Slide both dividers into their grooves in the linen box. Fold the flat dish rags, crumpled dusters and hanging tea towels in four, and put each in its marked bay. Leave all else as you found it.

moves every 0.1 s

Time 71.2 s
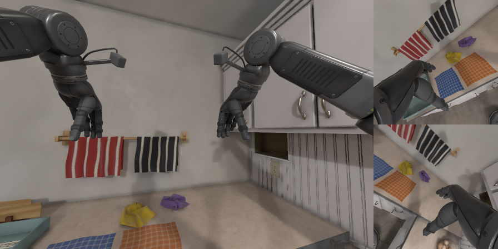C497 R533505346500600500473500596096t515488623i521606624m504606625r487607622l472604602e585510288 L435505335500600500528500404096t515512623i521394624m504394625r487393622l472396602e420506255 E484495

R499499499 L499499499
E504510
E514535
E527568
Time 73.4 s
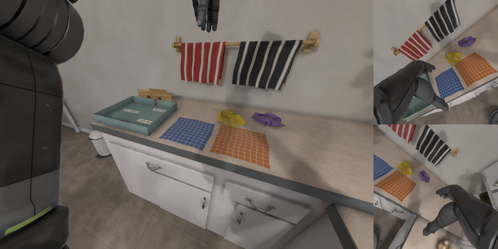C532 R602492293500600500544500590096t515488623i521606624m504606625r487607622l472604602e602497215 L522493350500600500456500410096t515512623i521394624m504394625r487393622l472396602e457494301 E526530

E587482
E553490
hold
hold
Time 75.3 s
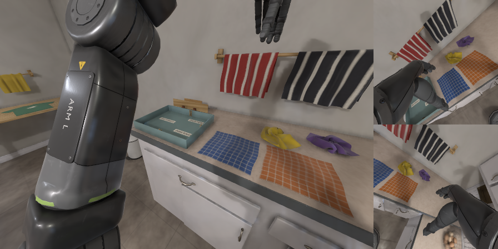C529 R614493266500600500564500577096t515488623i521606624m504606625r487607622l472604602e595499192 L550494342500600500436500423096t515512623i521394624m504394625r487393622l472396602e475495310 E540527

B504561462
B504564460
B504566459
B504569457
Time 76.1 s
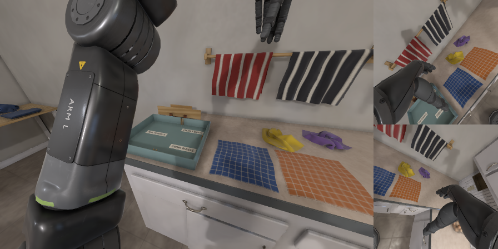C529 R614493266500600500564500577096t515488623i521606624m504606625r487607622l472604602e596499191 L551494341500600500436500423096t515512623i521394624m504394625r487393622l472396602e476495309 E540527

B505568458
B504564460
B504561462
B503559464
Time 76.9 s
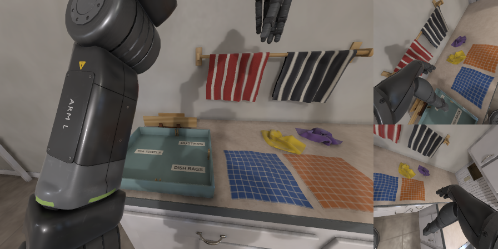C529 R614493266500600500564500577096t515488623i521606624m504606625r487607622l472604602e596499191 L551494341500600500436500423096t515512623i521394624m504394625r487393622l472396602e476495309 E540527

B501533480
B501526484
B501520488
B501513492
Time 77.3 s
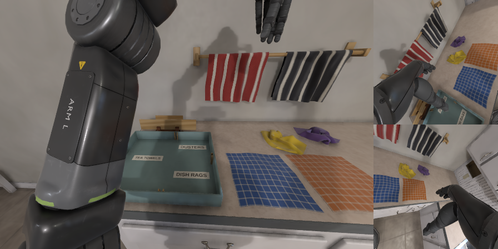C529 R614493266500600500564500577096t515488623i521606624m504606625r487607622l472604602e596499190 L551494341500600500436500423096t515512623i521394624m504394625r487393622l472396602e476495309 E540527

hold
hold
hold
hold
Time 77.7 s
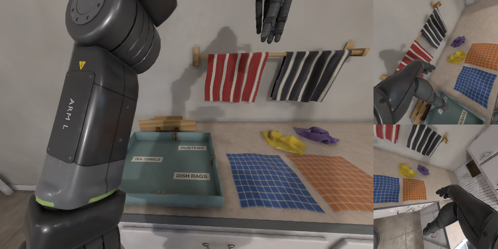C529 R614493266500600500564500577096t515488623i521606624m504606625r487607622l472604602e596499191 L551494341500600500436500423096t515512623i521394624m504394625r487393622l472396602e476495309 E540527

hold
hold
hold
hold
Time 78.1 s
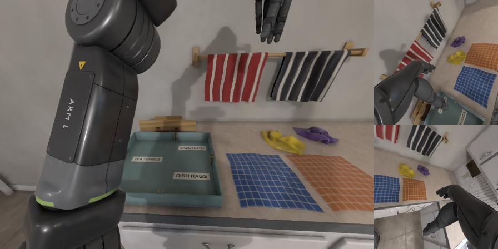C529 R614493266500600500564500577096t515488623i521606624m504606625r487607622l472604602e596499191 L550494341500600500436500423096t515512623i521394624m504394625r487393622l472396602e476495309 E540527

hold
hold
E506510
E516525
E522535
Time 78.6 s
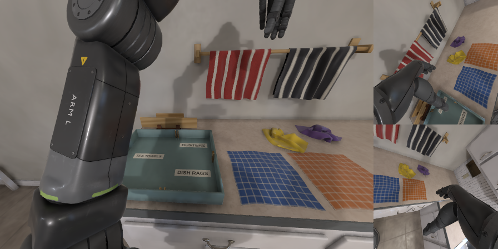C531 R615493264500600500566500575096t515488623i521606624m504606625r487607622l472604602e595498189 L553493340500600500434500425096t515512623i521394624m504394625r487393622l472396602e477494310 E541529

E518530
hold
hold
hold
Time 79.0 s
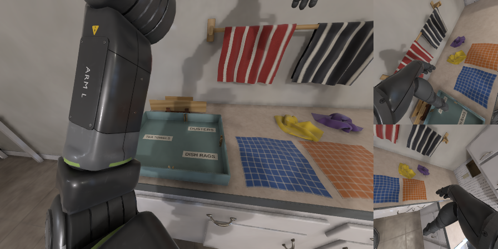C536 R617490257500600500571500571096t515488623i521606624m504606625r487607622l472604602e592496184 L560491337500600500430500429096t515512623i521394624m504394625r487393622l472396602e482492311 E545535

hold
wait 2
L493503506500499500500r500501500
L487507512500497500500t500498501i500502501m500503500r500503500l500502501
L479511520500495500500t500494502i500503501m500502500
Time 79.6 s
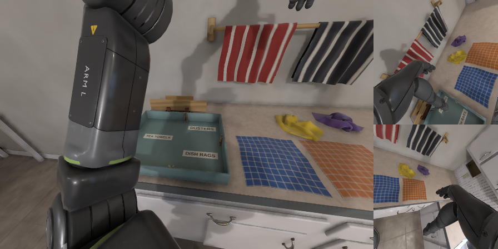C536 R617490257500600500571500571096t515488623i521606624m504606625r487607622l472604602e592496184 L559492339500600500430500428096t515512623i521394624m504394625r487394622l472396602e480493314 E545535

L474515526500494500500t500498501i500502501l500501501
L470518530500493500500t500496501i500503501m500502500r500502500l500501501
L469521531500493500500t500488502i500508502m500504500r500504500l500503502e467510518
L469522532500492500500t500497500i500503500m500505500l500502501e467511517
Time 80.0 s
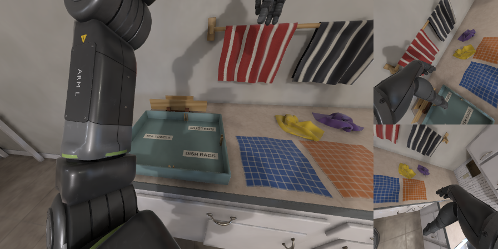C537 R617490257500600500571500571096t515488623i521606624m504606625r487607622l472604602e592496183 L548499350500600500437500422093t515506625i521400626m504398625r488398622l472398604e469496321 E545535

L469523532500493500500t500491502i500502501m500502501r500504500l500503502e469512516
L470523531500493500500t500505499i500497499m500502500r500502500e471514515
L470524531500493500500t500501499i500503499m500505500r500504500l500503501e472515514
L471524531500492500500i500503499m500504499l500502501e474516513
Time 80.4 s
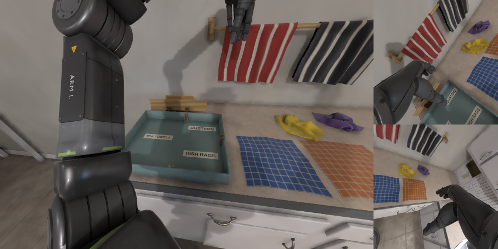C537 R617490257500600500571500571096t515488623i521606624m504606625r487607622l472604602e592496184 L536509362500600500445500416086t515503626i521402626m504402625r488402622l472402606e457501327 E545535

L471524531500493500500t500500499m500505500r500505500e475517513
L471525531500493500500t500497500i500503500m500503500l500502501e476517512
L472526531500493500500t500490501i500506501m500503500r500504500l500504502e477518511
L473526530500493500500t501475501i500514501m500506500r500503500e480522513
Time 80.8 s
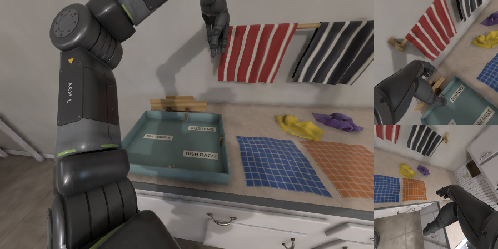C537 R617490257500600500571500571096t515488623i521606624m504606625r487607622l472604602e592496183 L525519374500600500454500411078t515500625i521407626m504407625r488407621l472405607e448508331 E545535

L473527530500493500500t500498500i500504500m500504500r500504500e482525514
L474527530500494500500t500502499i500501499m500504500l501503501
L474527530500494500500t499500499i500500499m500504500r500504500l501504501
L475527529500494501500t500504499i500501500m500502500r500502500l500501501
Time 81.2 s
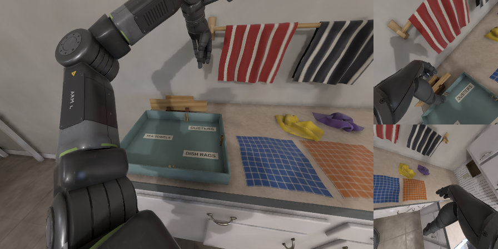C537 R617490257500600500571500571096t515488623i521606624m504606625r487607622l472604602e592496183 L515529386501600500461500408066t515493625i521413625m504412625r488411621l473409609e441517336 E545535

L475528528500493501500t500498499i500503500m500504500r500505500l500504501
L476529528501494500500t500495500i500505500
L476530528501494500500t501484499i500509500m500505500r500505500l500506500
L476530528500494500500t500497500i500503500l499500499e487516503
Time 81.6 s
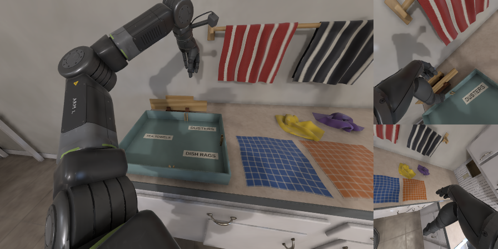C537 R617490257500600500571500571096t515488623i521606624m504606625r487607622l472604602e592496183 L505541398500600500469500405054t515486625i521418625m504416625r488416621l473416611e435525338 E545535

L477530528500494500500t500492499i500505500m500504500r500504500l499502499
L477531528500494500500t499504500i500499500m500503500
L478532527501494500500t499500500i500502500
L479533527501494500500t499500500i500501500r500503500l500503500
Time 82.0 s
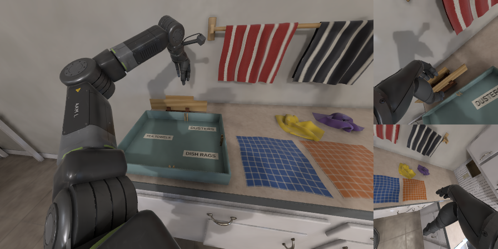C537 R617490257500600500571500571096t515488623i521606624m504606625r487607622l472604602e593496183 L496554409500600500477500403048t515484624i521421625m504420625r488419621l472417610e432531340 E545535

L480533526500495500500t500492500i500505500m500501500r500505500l500505500
L481532525500495500500t500498500i500503500m500504500l500503500
L482530523500495500500t501492499i500505499r500503500l500503500
L486525519501496500500t500502500i500501500m500502500l500501500
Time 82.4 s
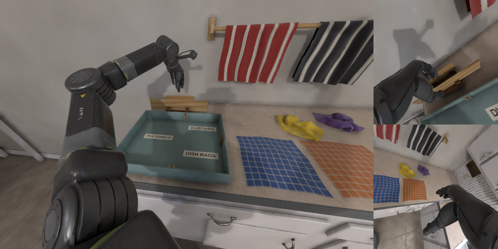C537 R617490257500600500571500571096t515488623i521606624m504606625r487607622l472604602e593496183 L489567419500600499484499401040t515479624i521425625m504423625r488424622l472421610e430537341 E545535

L490518513t500499500i500502500l501502500
L494509507501499500500t500504501i500499501m500502500
hold
L500499499i500499500
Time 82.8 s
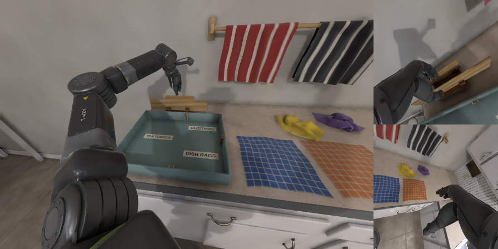C537 R617490257500600500571500571096t515488623i521606624m504606625r487607622l472604602e593496183 L486572423500600500486500401040t515480624i521426626m504425625r488424622l473423610e430539341 E545535

hold
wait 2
L501498499
L501497498
hold
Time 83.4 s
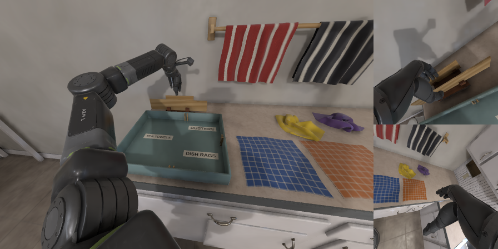C537 R617490257500600500571500571096t515488623i521606624m504606625r487607622l472604602e593496183 L486572423500600500486500401041t515481625i521425625m504426625r488424622l473423610e430539341 E545535

L501497498
hold
hold
L500502500t500499500i500501500r500501500
L498507502500499500500t500498500r500502500l500501500
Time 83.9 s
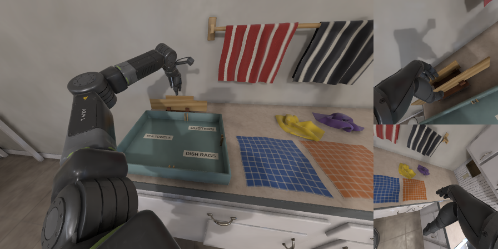C537 R617490257500600500571500571096t515488623i521606624m504606625r487607622l472604602e593496183 L486572423500600500486500401040t515481625i521426625m504426625r488425622l473423610e430539341 E545535

L497513505m500501500
L496517506i500502500m500502500r500502500
L496519505t500495499i500502500m500501500l500501500
L497520504t500498500i500502500m500502500r500502500
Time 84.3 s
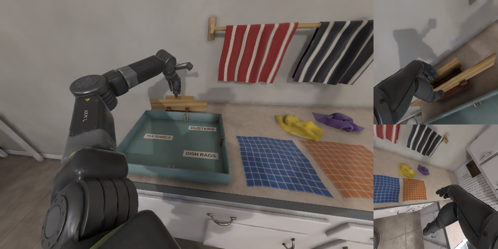C537 R617490257500600500571500571096t515488623i521606624m504606625r487607622l472604602e593496183 L484578425500600500487500401036t515479625i521428625m504427625r488427622l473424610e429542342 E545535

L499520501t500496499i500502500l500502500
L500520500t500491498i500505499m500503499r500503500l500504500
L500521499t499500500i500501500m499500500l500503500
L501520499t500494499i500504499m500502499r500503500l500503500
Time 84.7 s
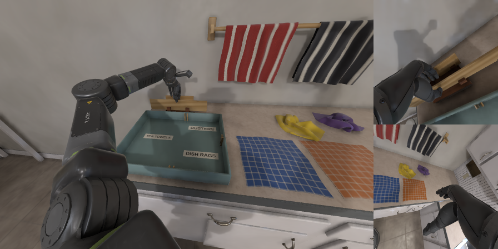C537 R617490257500600500571500571096t515488623i521606624m504606625r487607622l472604602e593496183 L484587426500600500487500401026t515472623i521431625m504429625r488430621l473428610e428544342 E545535

L501517498t500503501i500500501m500501500
L500511499t500498500i500501500m500501500
L500506499t501491498i500505499m500503500
Lt500501501i500501500m500499501
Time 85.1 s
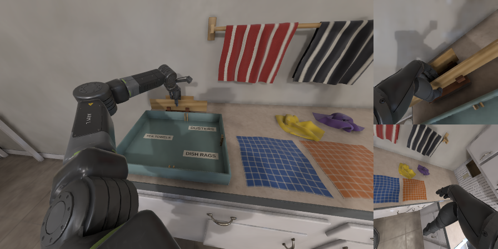C537 R617490257500600500571500571096t515488623i521606624m504606625r487607622l472604602e593496183 L484592426500600500487500401024t515471623i521433625m504430625r488431621l473429610e428546342 E545535

Lt500504501i500499501m500501501
Li500497501
hold
Lt500495500i500506500m500505500r500505500l500505500
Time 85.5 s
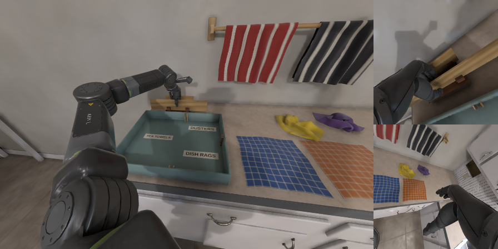C537 R617490257500600500571500571096t515488623i521606624m504606625r487607622l472604602e593496183 L484592426500600500487500401028t515474624i521432626m504431626r488432621l473429610e428546342 E545535

Lt500495500i500506500m500506500
Lt500495500i500506500m500506500l500505500
Lt500496500i500507500m500506500r500505500l500506500
Lt500496500i500506500m500506500r500505500l500506500
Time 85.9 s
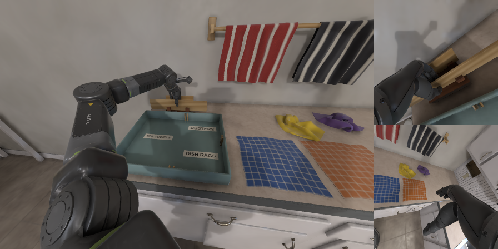C537 R617490257500600500571500571096t515488623i521606624m504606625r487607622l472604602e593496183 L484592426500600500487500401016t515469624i521438626m504438626r488437622l472435610e428546342 E545535

Lt500496500i500501499m500506499l500506500
Lt500496500m500500499r500505500l500506500
Lt500492497i500508497m500503498r500508500l500507500
Lt502476490i499518494m500508496
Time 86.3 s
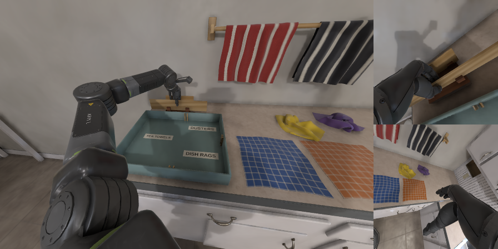C537 R617490257500600500571500571096t515488623i521606624m504606625r487607622l472604602e593496183 L484592426500600500487500401011t515465625i521439625m504439626r488444622l472443610e428546342 E545535

Lt505464480i499526490m501513494
Lt506461478i498527488m501514494
L500498498r501506497
Lt505463479i500528487r501507497
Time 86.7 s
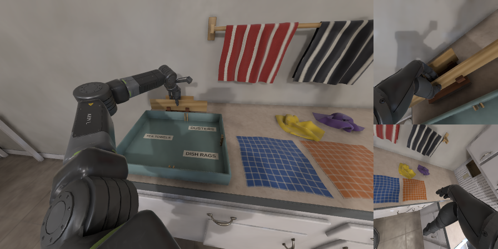C537 R617490257500600500571500571096t515488623i521606624m504606625r487607622l472604602e593496183 L484592426500600500487500401007t516463623i521440626m504441625r488447622l472446610e428546342 E545535

hold
hold
L501492498
L501485498
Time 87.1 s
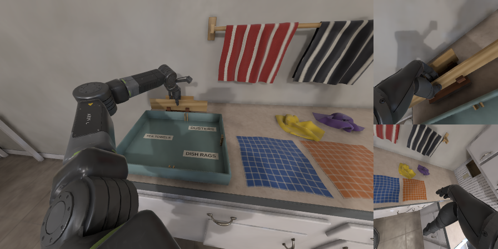C537 R617490257500600500571500571096t515488623i521606624m504606625r487607622l472604602e593496183 L484592426500600500487500401007t517463623i522441626m504442625r488448622l472446610e428546342 E545535

L501475499
L500470498
L500464494
L500463490
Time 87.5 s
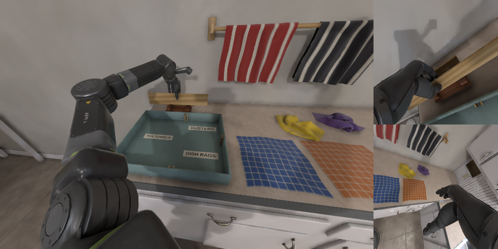C537 R617490257500600500571500571096t515488623i521606624m504606625r487607622l472604602e593496183 L484580425500600500487500401006t518463623i522441626m504443625r488449621l472446610e428544342 E545535

L500471485t502463479m501511495
L500483483500501501500
L501492481499503501500
L502496481499506500500
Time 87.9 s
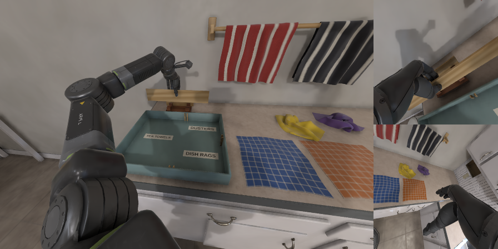C537 R617490257500600500571500571096t515488623i521606624m504606625r487607622l472604602e593496183 L484574419500600500485500401006t518463623i522441626m504443625r488449622l472446610e426543341 E545535

L502497480500510500500
L502498479500512500500
L503498478500514500500t501464479
L504497478499516500500
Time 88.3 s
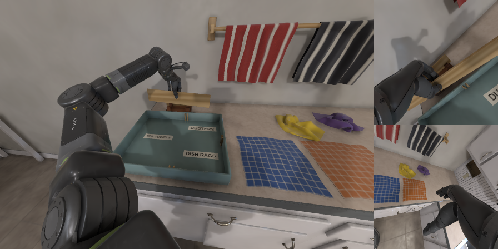C537 R617490257500600500571500571096t515488623i521606624m504606625r487607622l472604602e593496183 L485574412500600500471500404006t517463623i522441626m504443625r488449622l472446610e421546338 E545535

L503497478500518500500
L504498478500519500500
L503498477500520500500
L504498477499521500500
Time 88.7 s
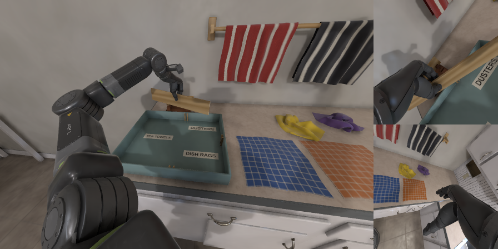C537 R617490257500600500571500571096t515488623i521606624m504606625r487607622l472604602e593496183 L486573402499600500445500416006t517463623i522441626m504443625r488449622l472446610e416550336 E545535

L504498477499521500500t500464480r500506497
L504499477499521500500
L504499477500520500500
L503498477500519500500
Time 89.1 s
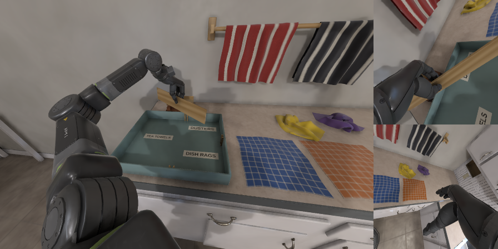C537 R617490257500600500571500571096t515488623i521606624m504606625r487607622l472604602e593496183 L488573394499600500424500435006t517463623i522441626m504443625r487449621l472446610e413553334 E545535

L503499477500517500500
L503499478499516500500
L503500477499516500500
L504500477499516500500
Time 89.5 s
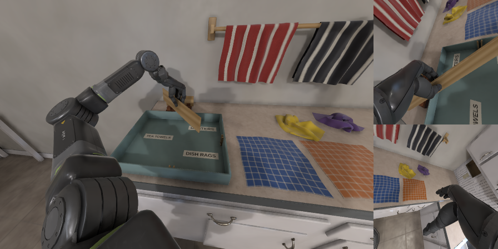C537 R617490257500600500571500571096t515488623i521606624m504606625r487607622l472604602e593496183 L489573385499600500412499453006t517463623i522441626m504443625r487449621l472446610e411555333 E545535

L503502477500515500500
L503503478500515500500t499464480
L503504477500516500500
L503504477499516500500
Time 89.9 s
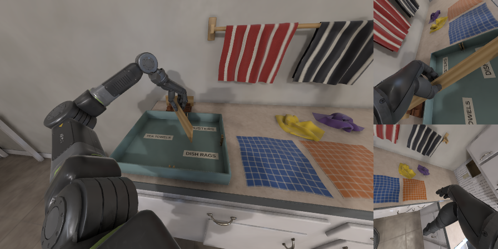C537 R617490257500600500571500571096t515488623i521606624m504606625r487607622l472604602e593496183 L490575377499600500404499473006t517463623i522441626m504442625r487449621l472446610e410557331 E545535

L503505477499516500500
L503506477499515500500
L504506477500515500500
L503506477500515500500
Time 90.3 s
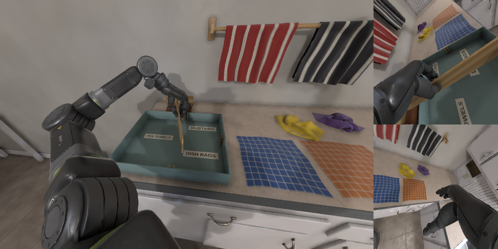C537 R617490257500600500571500571096t515488623i521606624m504606625r487607622l472604602e593496183 L491578368499600500400499493006t517463623i522441626m504442625r487449621l472446610e408559330 E545535

L503506478500515500500
L503506479499514500500
L503505483499511500500t498464481i498528486r502507497
L502503487500508500500
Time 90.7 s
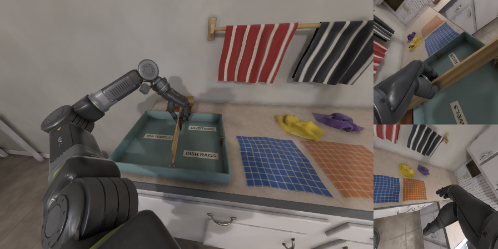C537 R617490257500600500571500571096t515488623i521606624m504606625r487607622l472604602e593496183 L491580361499600499400499510007t516463623i521441626m504442625r488449621l472446610e407560330 E545535

L502501492500505500500
hold
hold
L501499500
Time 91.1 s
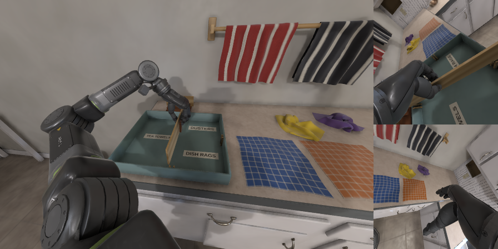C537 R617490257500600500571500571096t515488623i521606624m504606625r487607622l472604602e593496183 L491581360499600499401499513004t516463624i520443625m504446624r488448622l472446610e407560329 E545535

Lt498463480i500525488m500508496r501508496
Lm500504498r501509495l500501499
hold
hold
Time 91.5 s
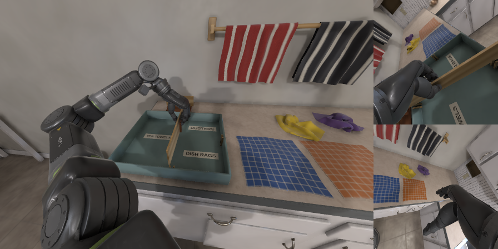C537 R617490257500600500571500571096t515488623i521606624m504606625r487607622l472604602e593496183 L491581360499600499401499513004t516463623i520443625m504447624r488448622l472447609e407560329 E545535

L502499500
hold
Li500526487l501502500
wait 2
L501500500500499499500t497464480m500503499r501509495l500500499
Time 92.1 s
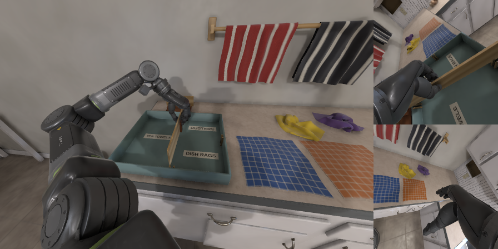C537 R617490257500600500571500571096t515488623i521606624m504606625r487607622l472604602e593496183 L492581360499600499401499513004t516463623i520443625m504447624r488448621l473447609e407560330 E545535

L501502501
L502504501500499499500
L502504501500499499500
L502505500
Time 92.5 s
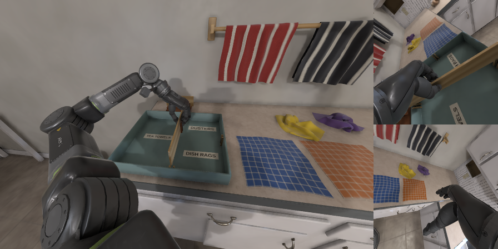C537 R617490257500600500571500571096t515488623i521606624m504606625r487607622l472604602e593496183 L492583361501600499401501511004t516463623i520443625m504447624r488448621l473447608e407561329 E545535

L501505500
L501505499
L501504499
L501504499
